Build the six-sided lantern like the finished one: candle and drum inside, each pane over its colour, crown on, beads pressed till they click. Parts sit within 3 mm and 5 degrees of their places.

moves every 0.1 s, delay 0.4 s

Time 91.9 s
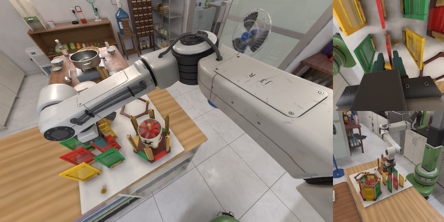C551 R434608296500600500450500587023e516530313

hold
hold
hold
R500498500e500496500
R500491500e499492500
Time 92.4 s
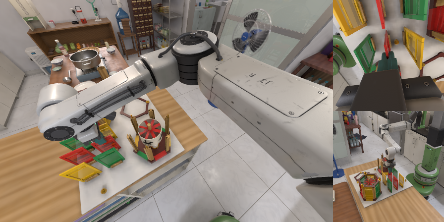C551 R434607296500600500450500587004e516530313

R500481500e501488501
R500465500e503479501
R500451500e505472501
R500443500e503467499
R502441501e504466498
R509442505e511468500
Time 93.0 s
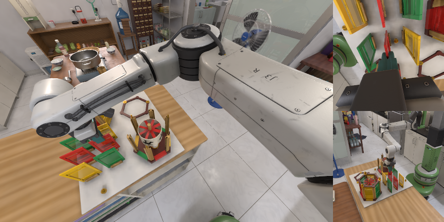C551 R433600296500600500450500587004e517524313

R517445511e520472503
R528455520e531475506
R537465527e539480508
R544475531e546486509
R547483532e547490508
